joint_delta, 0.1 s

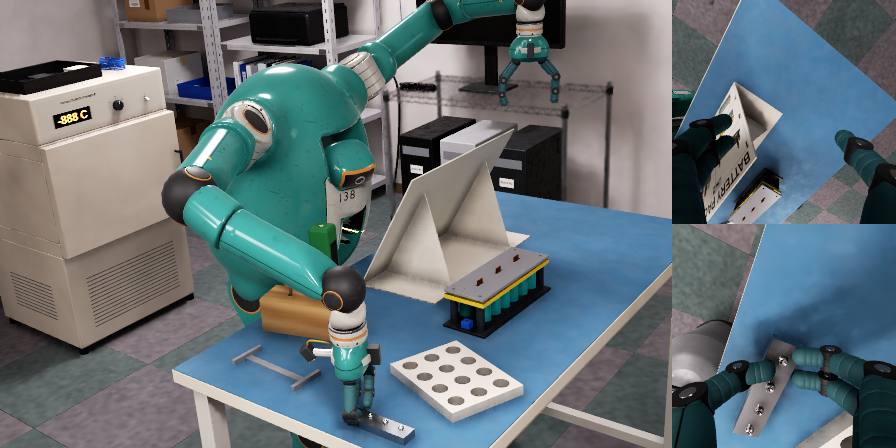R joints 56 86 -67 80 -78 66 75, 428 -514 15, -1 10 -99, -31 94 10, 14, tips 0 -16 129, 12 15 130, -12 15 131. L joints 120 99 -94 102 -67 98 51, 396 413 322, -1 -1 -100, 91 40 -1, 100, tips 0 59 145, 12 -58 147, -12 -58 147. Torso joints 473. Base. Camera 1057 -1516 793, -50 79 -35, 86 51 -8

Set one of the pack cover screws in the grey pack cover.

R499497499497500499499499t500499501i500500500m500500500 L500499500500500500500501i500500500m500500500 B500500500
